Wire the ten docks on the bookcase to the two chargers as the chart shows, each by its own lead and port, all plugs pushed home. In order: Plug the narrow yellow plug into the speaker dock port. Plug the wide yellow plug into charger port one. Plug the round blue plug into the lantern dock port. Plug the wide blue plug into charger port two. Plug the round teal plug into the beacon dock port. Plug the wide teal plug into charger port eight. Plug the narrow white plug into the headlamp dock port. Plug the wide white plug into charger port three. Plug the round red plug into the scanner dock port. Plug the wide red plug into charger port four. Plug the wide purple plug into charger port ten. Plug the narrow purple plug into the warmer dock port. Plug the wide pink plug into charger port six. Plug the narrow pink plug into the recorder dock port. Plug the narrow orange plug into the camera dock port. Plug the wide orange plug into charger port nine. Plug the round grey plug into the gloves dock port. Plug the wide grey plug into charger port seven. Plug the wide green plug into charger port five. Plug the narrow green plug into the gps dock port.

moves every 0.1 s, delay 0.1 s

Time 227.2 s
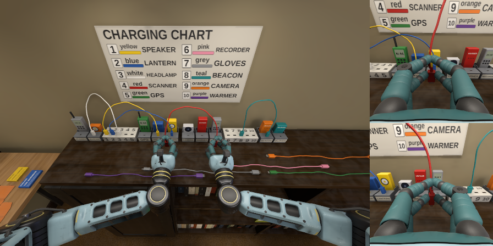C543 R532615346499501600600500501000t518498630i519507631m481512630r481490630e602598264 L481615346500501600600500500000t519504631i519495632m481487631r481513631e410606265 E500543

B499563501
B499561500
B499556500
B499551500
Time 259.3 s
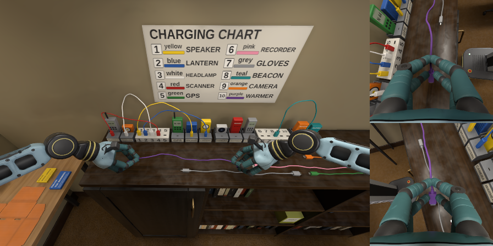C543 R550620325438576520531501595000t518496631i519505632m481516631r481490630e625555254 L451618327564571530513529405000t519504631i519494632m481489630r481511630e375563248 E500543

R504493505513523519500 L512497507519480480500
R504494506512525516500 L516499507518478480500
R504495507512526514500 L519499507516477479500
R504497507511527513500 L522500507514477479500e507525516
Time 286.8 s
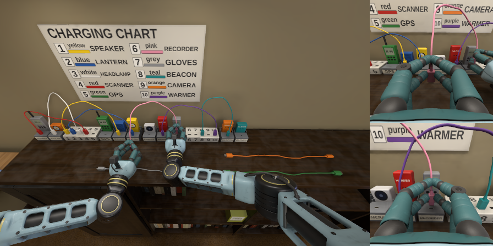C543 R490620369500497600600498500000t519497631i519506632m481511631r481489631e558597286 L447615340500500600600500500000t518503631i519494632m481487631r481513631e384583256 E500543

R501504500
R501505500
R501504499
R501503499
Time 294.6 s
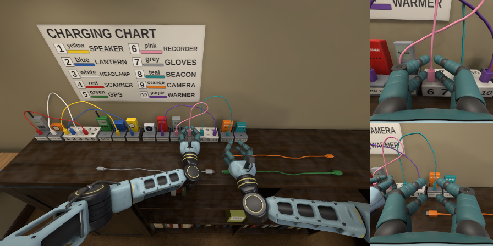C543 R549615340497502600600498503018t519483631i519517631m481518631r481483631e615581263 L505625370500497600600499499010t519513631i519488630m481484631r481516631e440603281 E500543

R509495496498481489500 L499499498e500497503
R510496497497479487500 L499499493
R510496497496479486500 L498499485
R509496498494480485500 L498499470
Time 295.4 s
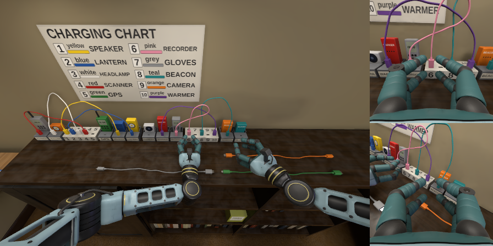C543 R555613339455521587582471550018t519483631i519517631m481518631r481483631e626563246 L505625352501497600600499499016t519515631i519484631m481484631r481516631e434606277 E500543

R510501500492482483500 L467491449503518505500e431487487
R507501501491482483500 L449492469503524510500e414466488
R507502502491483483500 L439494485502527515500e410448485
R507503502490484483500 L435493493499527519500e414435477
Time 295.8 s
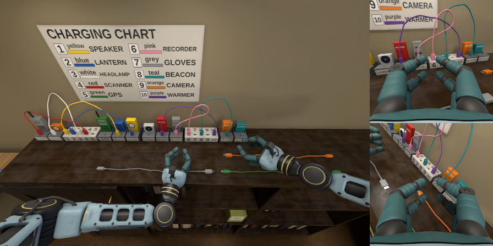C543 R558614339443540572561462570018t519483631i519517631m481518631r481483631e627559242 L492622336524497597597507476016t519515631i519484631m481484631r481516631e411602272 E500543

R508504502489484484500 L435492495496526522500
R510505502488485484500 L436491497494524524500
R510506502487486483500 L438492500492523524500
R509506502486487483500 L443493504489522525500
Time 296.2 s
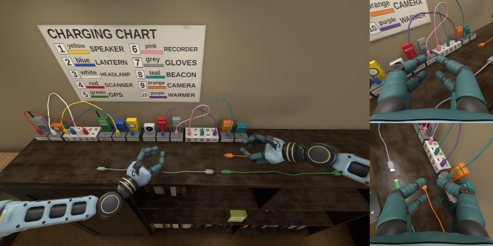C543 R561617340441561553537462585018t519483631i519517631m481518631r481483631e627558245 L471620334553513584579529446016t519515631i519484631m481484631r481516631e384578261 E500543

R507506503486488482500 L448496508486521525500
R506507504486490481500 L457497511484521523500
R506508504486491480500e489500534 L467499512482521521500
R506508504486493480500e487497535 L477501512479520521500e503487518
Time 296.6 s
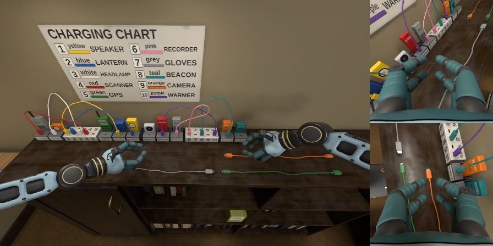C543 R565620341451581532516472595018t519483631i519517631m481518631r481483631e625559254 L454619336565543563551537422016t519515631i519484631m481484631r481516631e375562249 E500543

R506508504486494479500 L485503511478518521500
R505508503486496478500 L494503511478516523500
R504508503487497478500 L501504510478514524500
R504508503488498477500 L507505508479511527500
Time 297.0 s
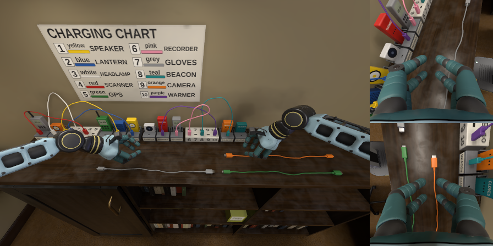C543 R567623342472595514503487599018t519483631i519517631m481518631r481483631e620558266 L449621339561572532523523405016t519515631i519484631m481484631r481516631e377558257 E500543

R508508502490498478500 L511505507482509529500
R523507501493498482500 L515504506485507531500
R539504500495499488500 L518504505488506533500e547483554
R550502499498500493500 L527504503492504533500e555481552
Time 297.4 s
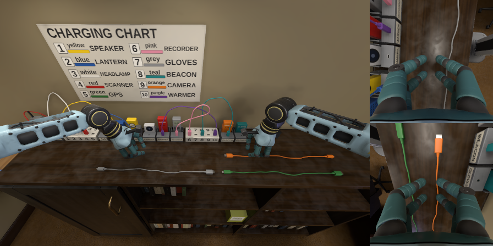C543 R574626342496600501499499600018t519483631i519517631m481518631r481483631e614557275 L453624341534594507506505400016t519515631i519484631m481484631r481516631e388555275 E500543

R553501498499500497500e509497488 L535504502495504531500
R547501498 L540502501498502522500
R536499498 L539500500499501512500
R520499498 L526499499
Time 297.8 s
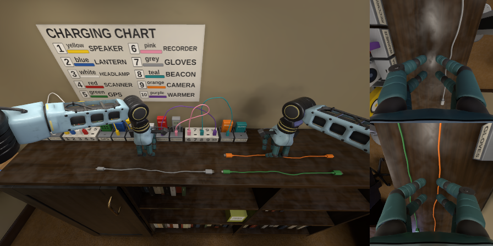C543 R591626342500600500499500600018t519483631i519517631m481518631r481483631e615556272 L464626342501600500501500400016t519515631i519484631m481484631r481516631e406549292 E500543

hold
hold
hold
hold
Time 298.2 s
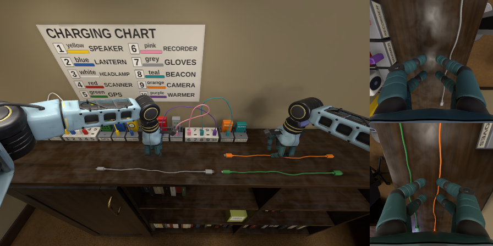C543 R595626342500600500499500600018t519483631i519517631m481518631r481483631e617556270 L469626342499600499501499400016t519515631i519484631m481484631r481516631e413549295 E500543

hold
L500500499
R500499499 L500500499
R500499499 L500500499
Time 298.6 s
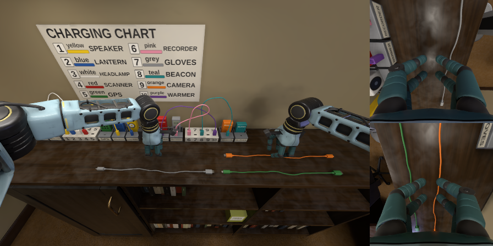C543 R595626342500600500499500600018t519483631i519517631m481518631r481483631e617556270 L469626342499600499501499400016t519515631i519484631m481484631r481516631e413549295 E500543

hold
L500500498
hold
hold
hold
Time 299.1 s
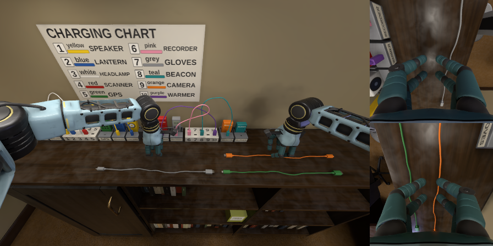C543 R595626342500600500499500600018t519483631i519517631m481518631r481483631e617556270 L470626342499600500501500400016t519515631i519484631m481484631r481516631e413549295 E500543

B500498500
B500491500
B500482500
B500473500
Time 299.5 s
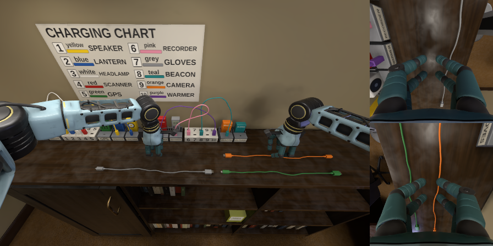C543 R596626342501600500499500600018t519483631i519517631m481518631r481483631e618556270 L470626342500600499501499400016t519515631i519484631m481484631r481516631e414549295 E500543

B500464500
B500456500
B499450500
B499446499
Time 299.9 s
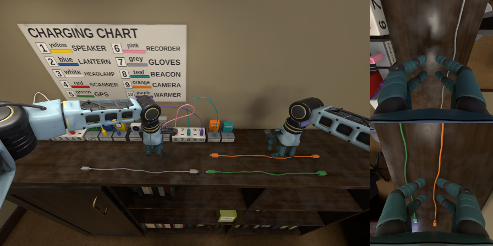C543 R596626342500600500499500600018t519483631i519517631m481518631r481483631e615556270 L470626342499600499501499400016t519515631i519484631m481484631r481516631e411549296 E500543

B500443499
B500442500
B500442500
B499443500
